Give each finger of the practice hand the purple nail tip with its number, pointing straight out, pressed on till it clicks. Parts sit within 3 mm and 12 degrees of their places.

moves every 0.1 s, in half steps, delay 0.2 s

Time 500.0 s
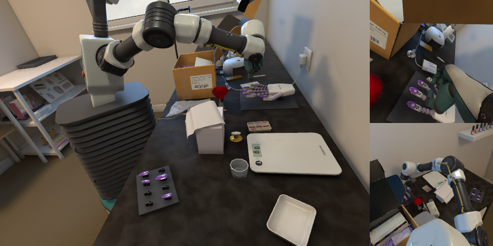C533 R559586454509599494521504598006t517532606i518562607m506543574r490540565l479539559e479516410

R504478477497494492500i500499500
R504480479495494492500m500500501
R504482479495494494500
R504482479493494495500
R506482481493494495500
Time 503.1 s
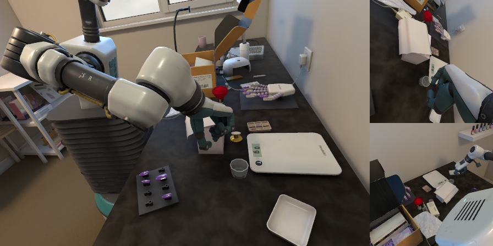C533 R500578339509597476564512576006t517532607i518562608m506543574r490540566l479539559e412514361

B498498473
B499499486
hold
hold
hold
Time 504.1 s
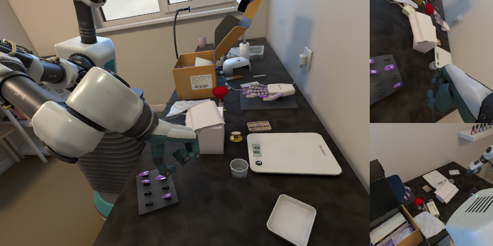C533 R485578329507597476568513572006t517532607i518562608m506543574r490540566l479539559e399514357

R420546557511460513500
R416554562516452514500
R420556557521448512500
R431554546525452507500
R443548534526458503500
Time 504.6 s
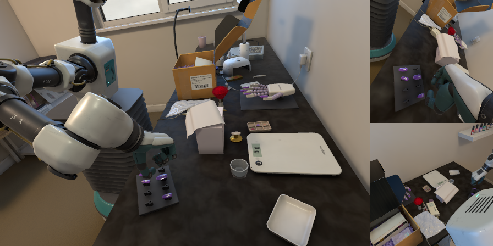C533 R469589341504599487542511590006t517532607i518562608m506543574r490540566l479539559e390521354

R460536520524470499500
R475524509518482498500
R488510503510492499500
hold
hold
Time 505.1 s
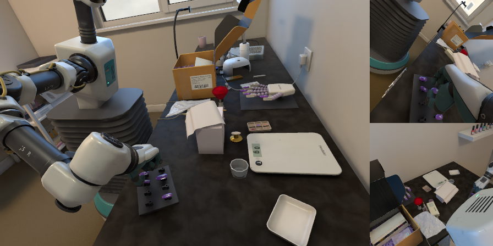C533 R458600347504600507515493599006t517532607i518562608m506543574r490540566l479539559e390528352

hold
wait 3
R498508504498502500500
R498518504
R496526504498502500500
R496522502
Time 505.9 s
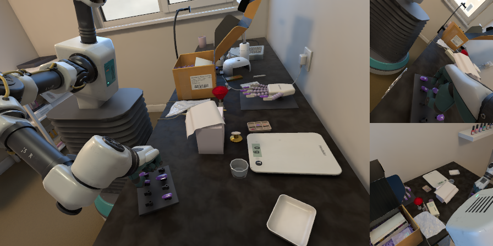C533 R458602347504600507515493599006t517532607i518562608m506543574r490540566l479539559e391529352

R498516502500502498500
R498508502
R498502504
hold
hold
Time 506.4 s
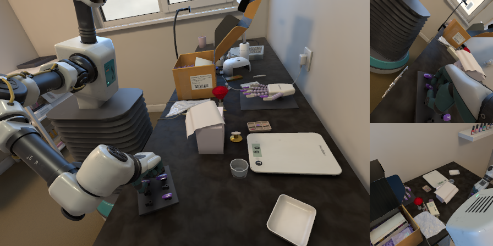C533 R458607347504600507516493598006t517532607i518562608m506543574r490540566l479539559e392530352

R498496502
hold
hold
R496496502
hold
hold
R498496502
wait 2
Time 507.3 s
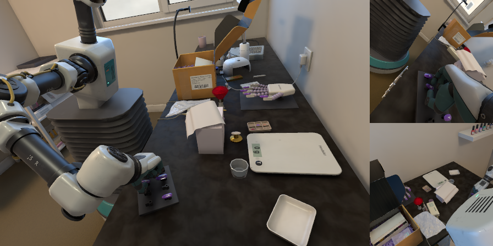C533 R458607347504600507516493598006t517532607i518562608m506543574r490540566l479539559e391530352

hold
Rt500505499i500495500
hold
hold
Rt500502500i500495500
Rt500498499i500498499
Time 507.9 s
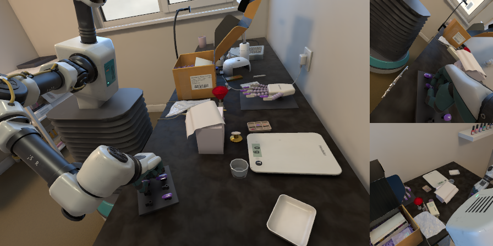C533 R458607347504600507516493598000t517536606i518559608m506543574r490540566l479539559e392530352

Rt501499499i501497498m500500497r500500498l500500498
R498498502r500500497
Rt501502499i501497498m500500497l501500497
Ri500497499m500500497r500500497
R496496502m500500497l501501498
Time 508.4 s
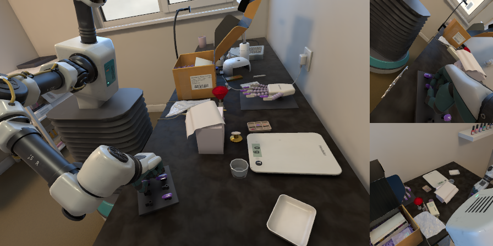C533 R458607347504600507516493598001t518535606i519557608m506543572r490540563l478539558e392530352

R496496504t500502500m500500497r500501498l500501498
hold
Rr500501499
Ri501497499
hold
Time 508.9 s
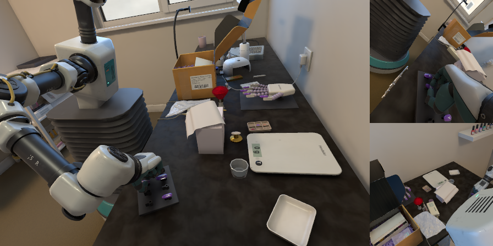C533 R458607347504600507516493598000t518535606i518557608m506543568r490541561l479540555e392530352

hold
Rt500503498i501496498m500501499r499500499l500500499
R498494502t500504498i500496498m500501498r499501498
R498492502l500501498
R498490502m500500498r500501498
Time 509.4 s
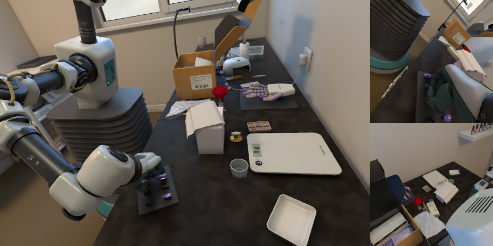C533 R458607347504600507516493598001t518535606i519556608m506544567r490542559l478540554e392530352

hold
hold
hold
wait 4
R496490502
R496484502
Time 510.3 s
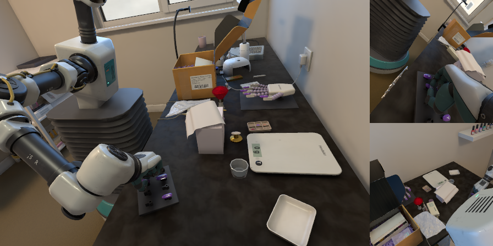C533 R458606347504600507516493598000t518535606i518557608m506544565r490542558l478541552e391530352

R496476502
R496472504
R498464504
R500458504
R514452502494506499500
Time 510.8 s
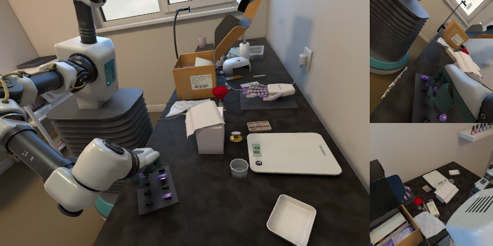C533 R458601347504600507516493598000t518535606i518557608m506544565r490542558l478541552e389529352

R532444502489512495500
R552428500487522491500
R568416495487530487500
R581420483489542487500
R586432474493548491500
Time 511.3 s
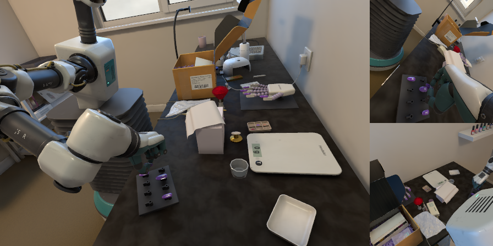C533 R466588347509600499527498596000t518535606i518557608m506544565r490542558l478541552e389524353

R585452467499548492500
R579472465501544494500
R563488469501534494500
R544494479500524496500
R521498490500512498500
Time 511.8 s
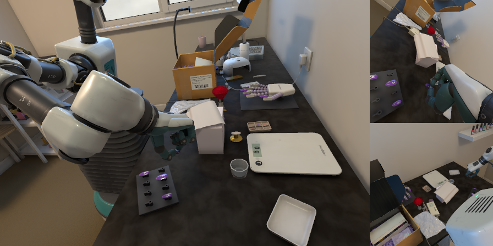C533 R489576338513599491563498578000t518535606i518557608m506544565r490542558l478541552e401514358

hold
hold
R498496502500500498500
hold
hold
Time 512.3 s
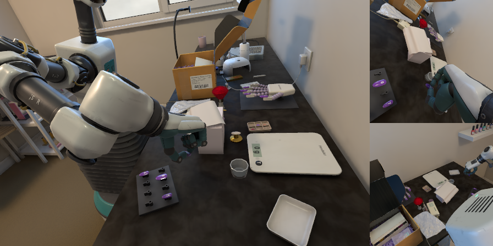C533 R492576337513599491567498574000t518535606i518557608m506544565r490542558l478541552e404514359

B500500503
R496496504 B501501511
B502502523
B503502537
B503503549
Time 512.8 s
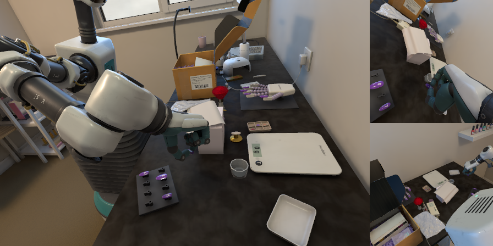C533 R497576341514599491564497576000t518535606i518557608m506544565r490542558l478541552e408514360

B504504559
B504505567
B505505574
B505505578
B505505581
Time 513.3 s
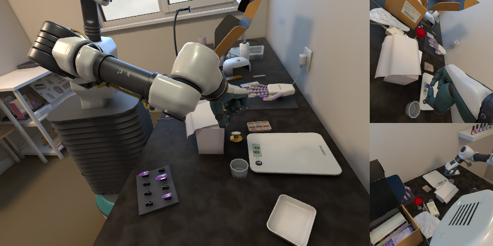C533 R523576368516599494549497587000t518535606i518557608m506544565r490542558l478541552e428514368

B505505581
B505505579
B505505575
B505505568
B504504560
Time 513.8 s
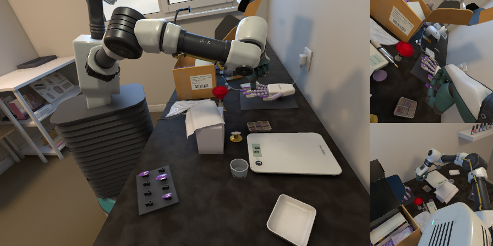C533 R552576417516599499523498597000t518535606i518557608m506544565r490542558l478541552e461514390

Rt499503499i501495497m500500499 B503503550
B502502537
B502501525
B501501512
hold
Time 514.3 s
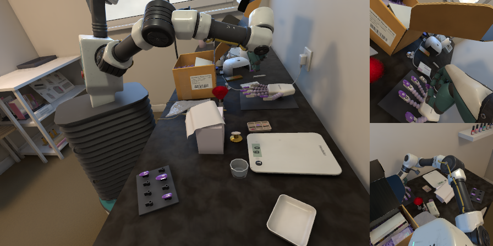C533 R563576453517599502504498600001t518535606i519556608m506544564r490542558l478541552e481514413

hold
hold
hold
hold
hold
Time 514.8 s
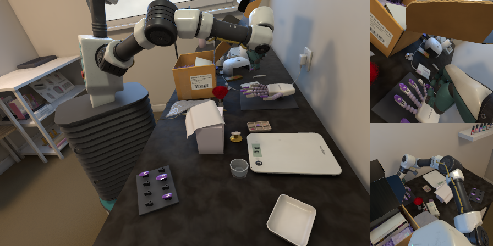C533 R563576454517599502503497600001t518535607i519556608m506544564r490542558l478541552e481514414

R498494498500500498500
R499494494500502496500
R501496492499504494500
R501498494499504494500
R504502498
R502506502498504498500
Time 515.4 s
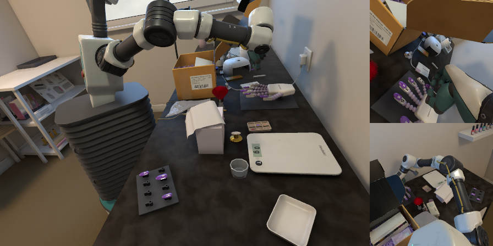C533 R564576453520598501505498600001t518535607i519556608m506544564r490542558l478541552e480515412

R503512508498504502500
R501514512498504504500
R502520518499502508500
R503524524501504510500
R503532530502504514500
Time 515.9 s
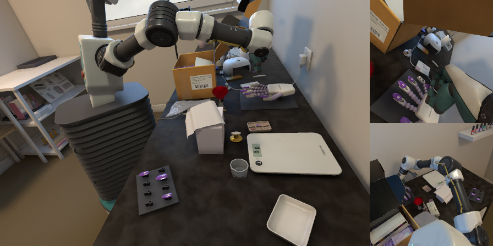C533 R565579454518598500508499600001t518535607i519556608m506544564r490542558l478541552e482515414

R502536534502502514500
R498540540500502516500
R497538543502502514500
R496532537501500512500
R497524526501500508500
